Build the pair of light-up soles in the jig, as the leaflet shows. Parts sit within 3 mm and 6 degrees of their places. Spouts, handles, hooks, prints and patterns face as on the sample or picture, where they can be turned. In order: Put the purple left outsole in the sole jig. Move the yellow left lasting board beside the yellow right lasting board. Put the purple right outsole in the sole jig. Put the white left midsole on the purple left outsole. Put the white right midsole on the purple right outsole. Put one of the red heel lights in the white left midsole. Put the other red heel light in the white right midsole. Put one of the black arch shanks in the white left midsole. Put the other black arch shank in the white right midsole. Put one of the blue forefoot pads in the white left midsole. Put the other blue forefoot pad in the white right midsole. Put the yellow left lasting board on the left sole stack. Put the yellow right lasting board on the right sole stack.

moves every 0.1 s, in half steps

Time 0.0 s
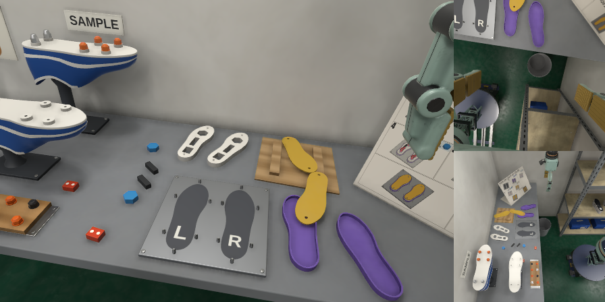C534 R563531298500600500599500487176e491387226

hold
B503500500
B510500500
B511500500
hold
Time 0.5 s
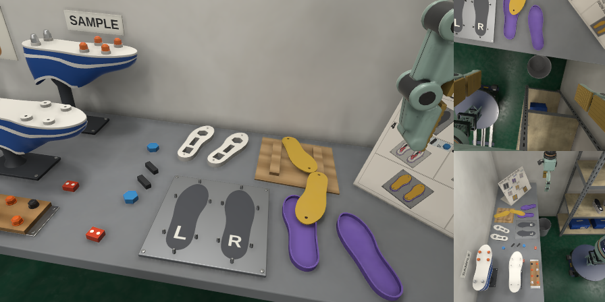C534 R563531302500600500599500487176e491387229

hold
hold
hold
hold
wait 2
R500504502500500500460
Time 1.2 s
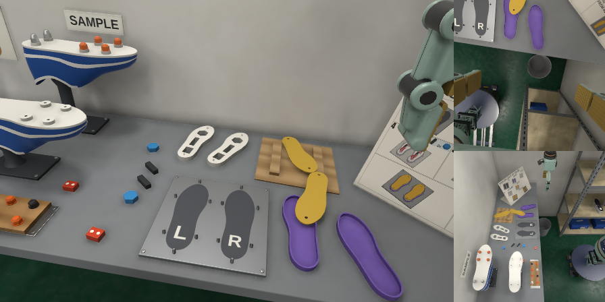C534 R563531301500600500599500487176e491387229

R501510506500500500460
R500522514500498500460
R499534520500496500500
R499552531500492500460
R500566538500488500460
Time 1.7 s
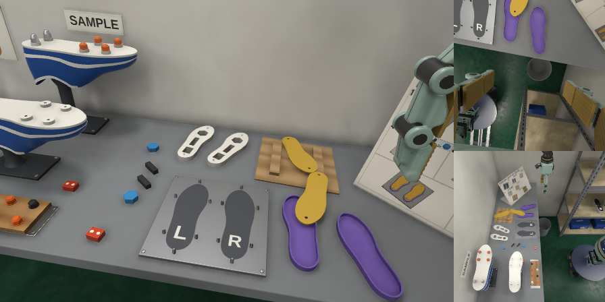C534 R563540306499600499600500491136e494391234

R500582549500484500460
R501590555502482498460
R501594559502480498460
R501596559504480499460
R499598559504480499460
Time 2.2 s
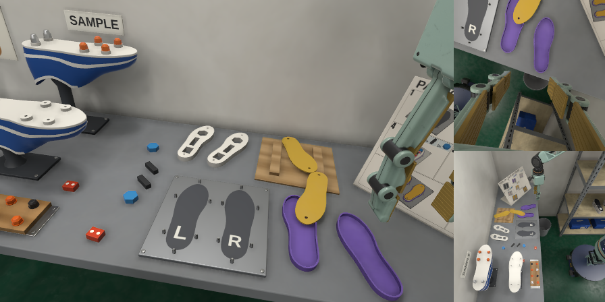C534 R564564321499600499600501508072e501407249

R499596557504482497460
R501596557504482497460
R501598555504482497467
R502594548504482497500
R500584538504486497500
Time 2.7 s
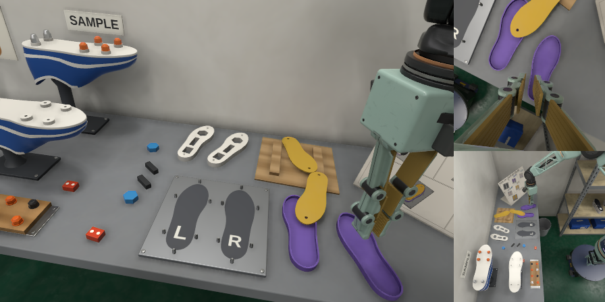C534 R564589335499600498597501524017e506427264

R502568524504492499500
R500550514504496499500
R501528506
R498516502
hold
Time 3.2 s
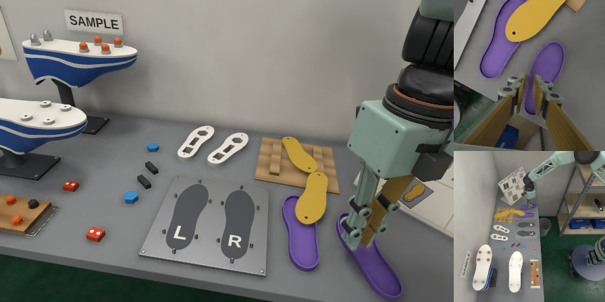C534 R564599337499600499596501527017e509436269

hold
hold
hold
R500506500
R500514500
